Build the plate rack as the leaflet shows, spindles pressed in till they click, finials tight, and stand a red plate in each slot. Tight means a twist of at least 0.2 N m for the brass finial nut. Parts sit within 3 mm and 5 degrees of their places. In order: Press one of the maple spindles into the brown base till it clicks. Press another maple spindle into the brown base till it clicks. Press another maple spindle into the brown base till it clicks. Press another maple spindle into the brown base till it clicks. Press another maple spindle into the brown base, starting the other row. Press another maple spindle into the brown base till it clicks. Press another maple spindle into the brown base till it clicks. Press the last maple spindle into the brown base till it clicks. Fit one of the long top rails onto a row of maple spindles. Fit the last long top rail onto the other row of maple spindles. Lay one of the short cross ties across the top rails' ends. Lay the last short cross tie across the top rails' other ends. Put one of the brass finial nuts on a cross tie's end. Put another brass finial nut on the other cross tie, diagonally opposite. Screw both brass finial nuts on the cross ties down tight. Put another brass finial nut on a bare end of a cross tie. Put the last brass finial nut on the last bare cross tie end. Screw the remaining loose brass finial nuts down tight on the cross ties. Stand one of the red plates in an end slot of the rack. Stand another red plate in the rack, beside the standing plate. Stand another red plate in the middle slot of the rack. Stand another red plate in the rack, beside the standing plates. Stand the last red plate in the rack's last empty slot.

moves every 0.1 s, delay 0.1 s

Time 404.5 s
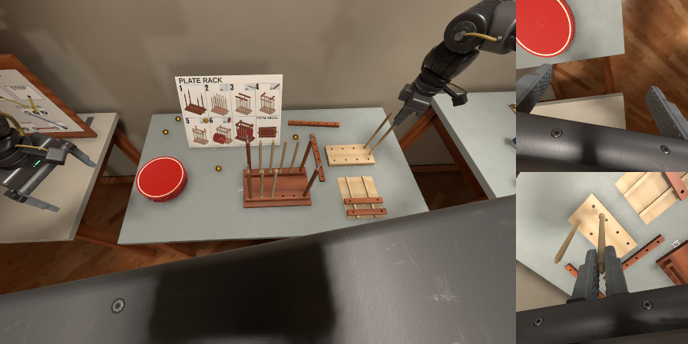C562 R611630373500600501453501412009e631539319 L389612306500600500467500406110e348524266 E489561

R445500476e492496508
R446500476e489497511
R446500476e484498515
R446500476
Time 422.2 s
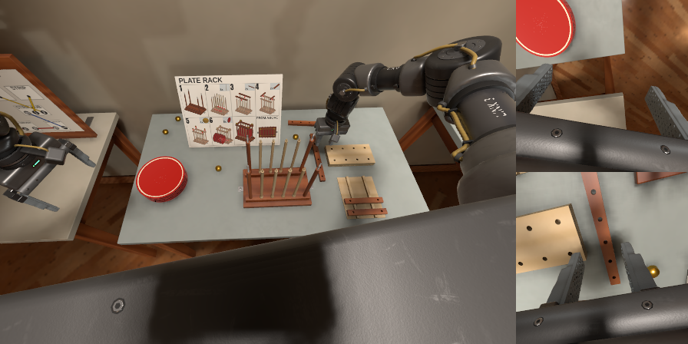C562 R565671382500600501400500495045e594563342 L389612306500600500467500406110e348524265 E489561

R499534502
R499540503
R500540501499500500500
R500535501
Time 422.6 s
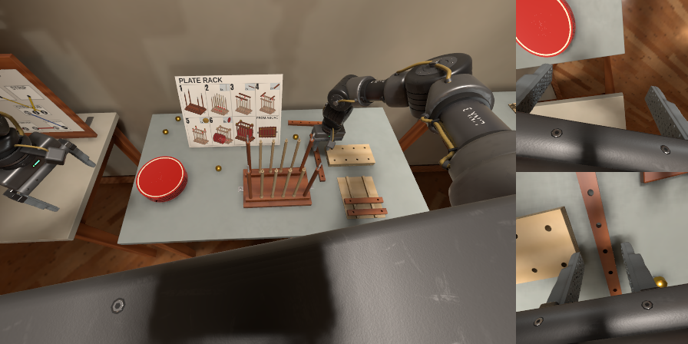C562 R565683382500600500400500494045e588573342 L389612306500600500467500406110e349524265 E489561

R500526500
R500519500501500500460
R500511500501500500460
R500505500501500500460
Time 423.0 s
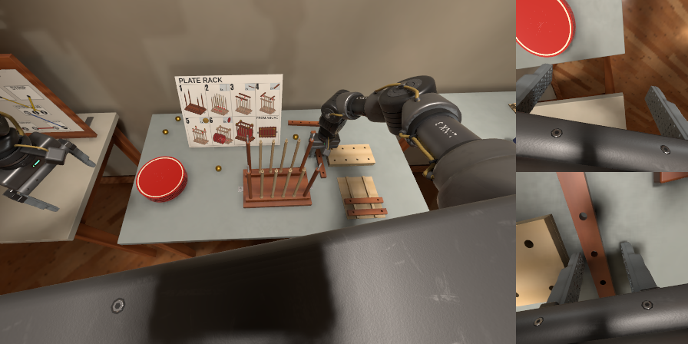C562 R565695382500600499400500495045e581583340 L389612306500600500467500406110e349524265 E489561

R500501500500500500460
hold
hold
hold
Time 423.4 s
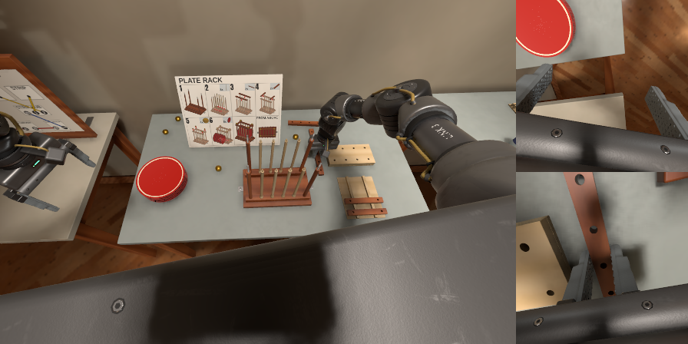C562 R565696383500600500400500495022e581584340 L389612306500600500467500406110e349524265 E489561

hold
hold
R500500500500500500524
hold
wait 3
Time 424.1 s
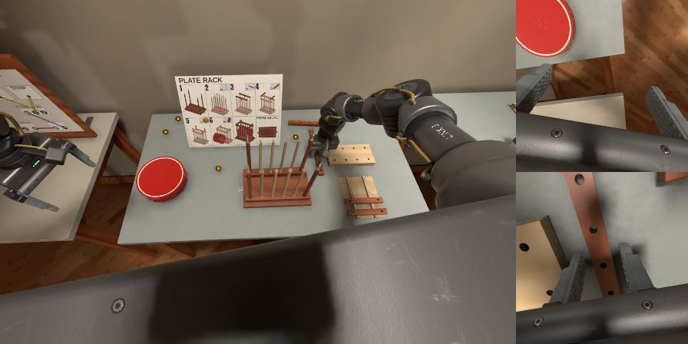C562 R565696383500600500400500495046e581584340 L389612306500600500467500406110e349524265 E489561

hold
R500498504
R499495511
R499496516
R499500517
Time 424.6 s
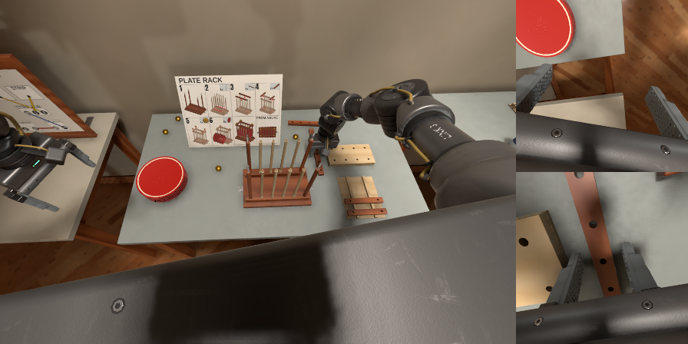C562 R565695385500600500400500495045e579584341 L389612306500600500467500406110e348524266 E489561

R499504513500500500460
R499504507500500500460
R500502501500500500460
R501501500501500500469
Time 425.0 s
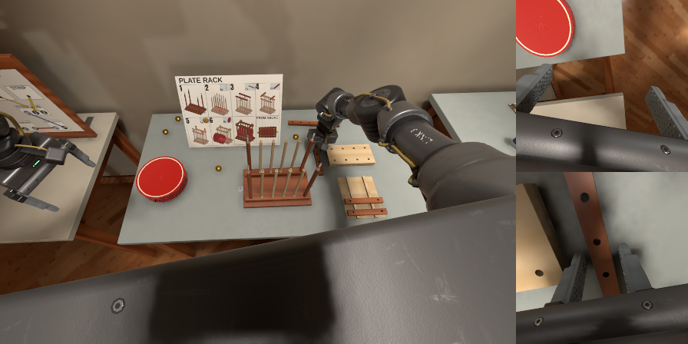C562 R565696390500600499400500495032e570588340 L389612306500600500467500406110e349524265 E489561

hold
R500500500
hold
hold
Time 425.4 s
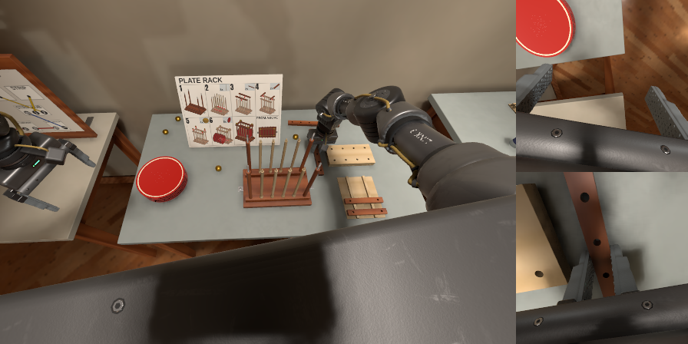C562 R564696390500600500400500495021e570588340 L389612306500600500467500406110e348524266 E489561

R500500500500500500500
hold
hold
R501489500
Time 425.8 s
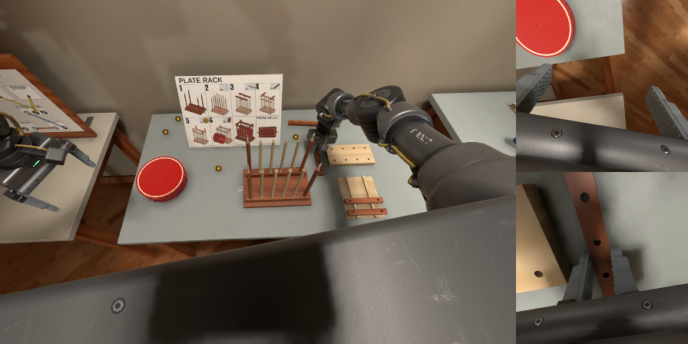C562 R564696390500600500400500494021e570588340 L389612306500600500467500406110e349524265 E489561

R500476500500499500500e523472509
R499460499500497500500e532458511
R497450495499493500500e532452509
R495444493500487500500e531451507
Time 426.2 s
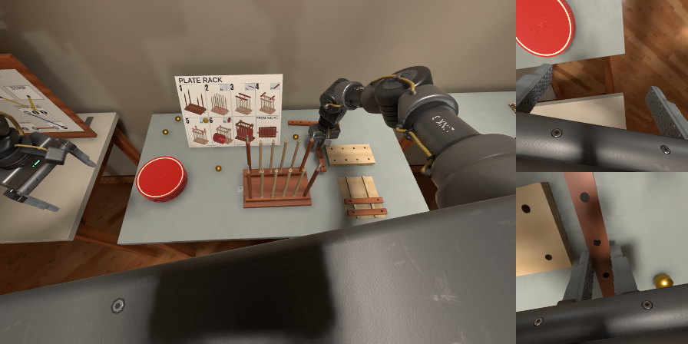C562 R564685389500600500400500492021e578578343 L389612306500600500467500406110e348524265 E489561

R492443490499483500500e526451503
R491445488499481500500e520453502
R491444488499480500500
R491444488499479500500
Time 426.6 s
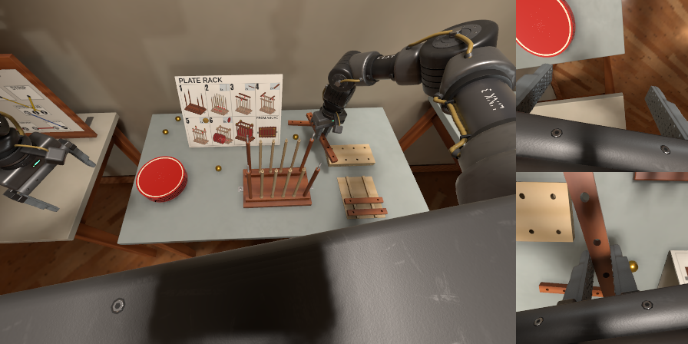C562 R561662385500600501405500468021e589558345 L389612306500600500467500406110e348524265 E489561

R491444488499479500500
R491444488499479500500
R491445488499479500500
R490446488499479500500e504461494
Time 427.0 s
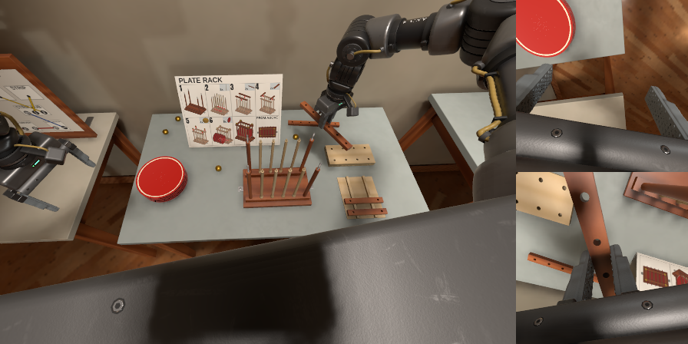C562 R557640381500600500418500442021e595542343 L389612306500600500467500406110e348524265 E489561

R487448485500478500500e501460493
R480459476500478500500
R473472466499477500500
R467485459499477500500
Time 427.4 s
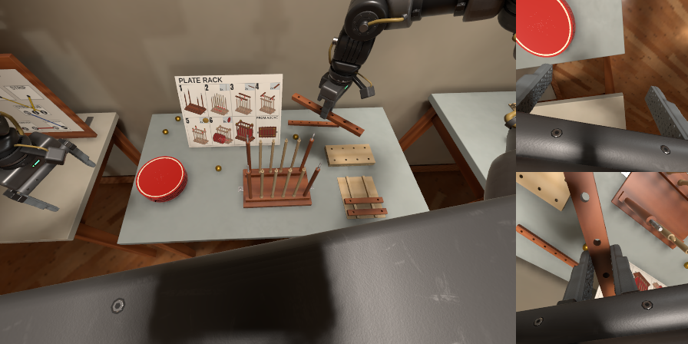C562 R551621372499600501440500420021e597526340 L389612306500600500467500406110e349524265 E489561

R466495457499479500500
R464499455499479500500e479493506
R464500456500480500500e474493507
R464500456500480500500e470493507
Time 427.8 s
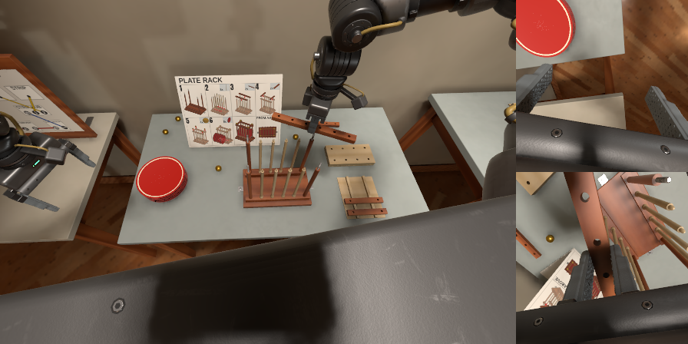C562 R537619355500600500467500406021e591523341 L389612306500600500467500406110e348524265 E489561

R465500455499480500500
R465501456499480500500
R468504460499482500500
R477510472500487500500
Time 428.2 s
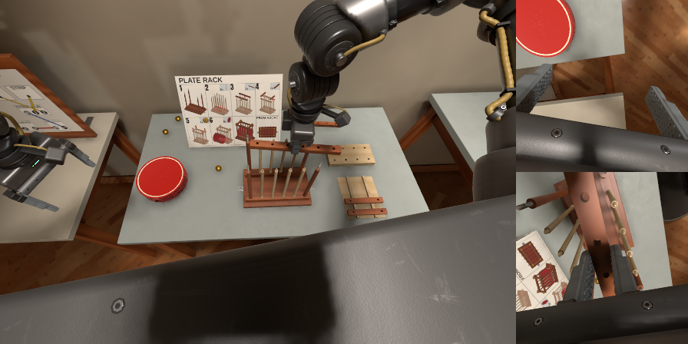C562 R522619337500600500495500400021e577520344 L389612306500600500467500406110e349524266 E489561

R487514484500493501500
R496511494
hold
R501500500500500500500
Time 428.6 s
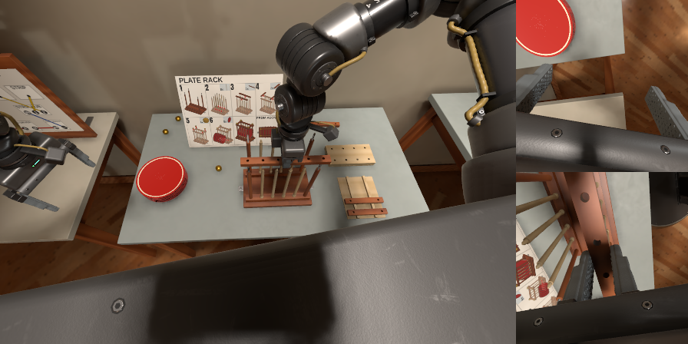C562 R518623331500600500504500400021e568524346 L389612306500600500467500406110e349524265 E489561

hold
hold
hold
R500503500
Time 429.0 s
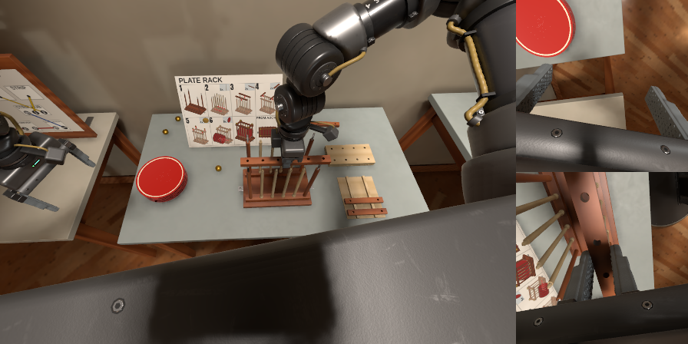C562 R518623331500600500504500400021e568524347 L389612306500600500467500406110e349524266 E489561

R501506500500499500500
R501508500
R500509500
R499510500
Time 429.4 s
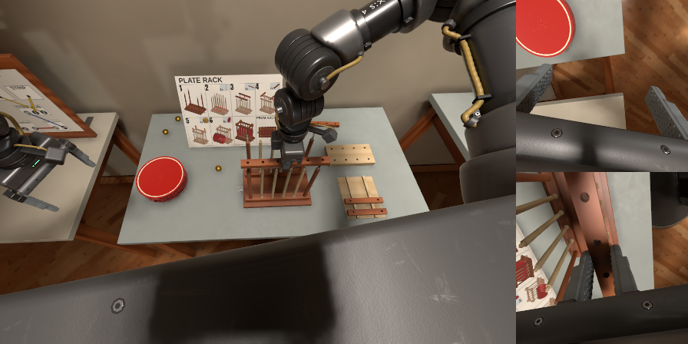C562 R518626331500600500505500400021e568526347 L389612306500600500467500406110e348524265 E489561

R499510500
R500512500
R501514500
R501514500
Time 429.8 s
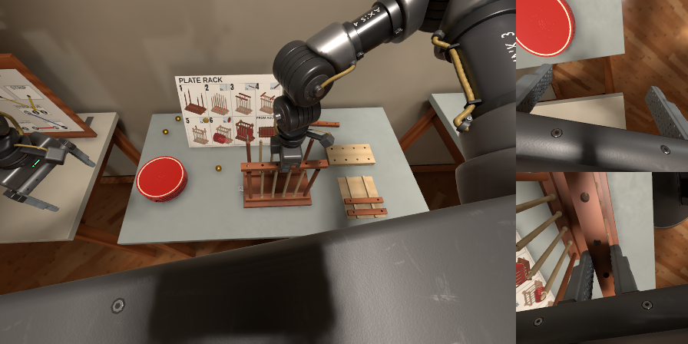C562 R517630331500600500505500400021e567530348 L389612306500600500467500406110e349524265 E489561

R501513500e495508501
R500508500e495504500
hold
hold
